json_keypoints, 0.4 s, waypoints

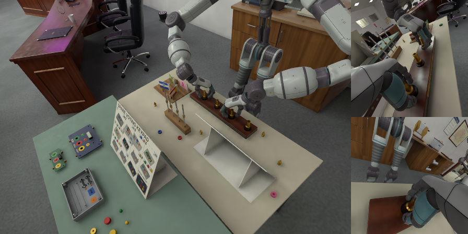R 484 -11 59, 1 1 -100, -79 62 -1, 39, tips 21 28 153, 34 87 155, 9 88 154. L 479 240 59, -1 -1 -100, -64 77 0, 40, tips 21 -28 153, 34 -88 155, 9 -88 154. Base. Camera 1160 815 1017, -31 -61 -73, -80 58 -14
{"right": {"points": [482.1, -11.8, 179.0, 506.9, -29.3, 59.1, 460.3, 7.4, 58.8], "thumb": [21.0, 27.8, 153.3], "index": [34.1, 87.4, 154.7], "middle": [9.0, 87.7, 154.2]}, "left": {"points": [480.5, 240.3, 178.8, 460.1, 262.5, 58.9, 498.6, 216.8, 58.8], "thumb": [21.4, -27.9, 153.0], "index": [34.1, -87.6, 154.7], "middle": [9.5, -88.4, 154.5]}, "base": [0.0, 0.0, 0.000]}

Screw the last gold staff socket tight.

{"right": {"points": [483.4, -10.8, 179.6, 510.0, -14.8, 59.7, 457.8, -8.3, 59.5], "thumb": [21.0, 33.3, 153.3], "index": [34.1, 83.9, 154.7], "middle": [9.0, 85.2, 154.1]}, "left": {"points": [479.8, 240.6, 178.9, 454.2, 249.1, 58.8, 505.5, 229.6, 59.0], "thumb": [21.4, -30.4, 153.0], "index": [34.1, -83.1, 154.7], "middle": [9.5, -84.9, 154.5]}}
